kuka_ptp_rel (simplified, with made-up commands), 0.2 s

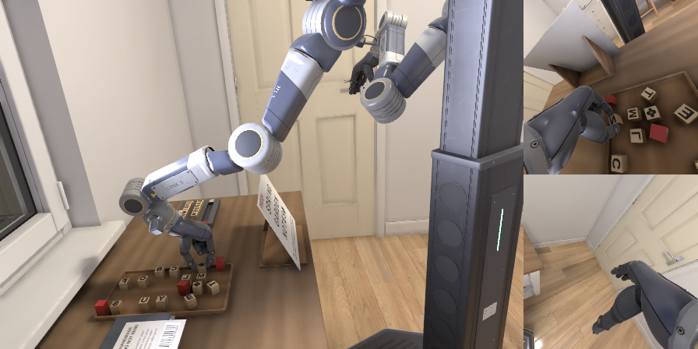R joints -66 50 72 128 -37 -97 -36, 422 -165 335, 0 0 -100, 100 0 0, 96, tips 15 -12 123, 21 106 124, 4 106 125, -13 107 122, -28 104 102. L joints 83 44 -50 32 51 -102 -155, 228 534 31, 0 0 -100, 13 99 0, 7, tips 15 -30 124, 16 -60 126, 6 -44 72, -10 -40 64, -21 -39 57. Torso joints 688. Base. Camera -587 724 550, 85 -40 -34, -46 -88 -10

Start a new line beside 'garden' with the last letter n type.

L: PTP_REL {A1 2.59, A2 -0.93, A3 0.91, A4 5.97, A5 -0.03, A6 -3.34, A7 4.52}
L: GRIP(0.0)
L: SET_middle({middle_x 0.1, middle_y -0.1, middle_z -2.4})
L: SET_ring({ring_x 0.0, ring_y 0.0, ring_z -2.4})
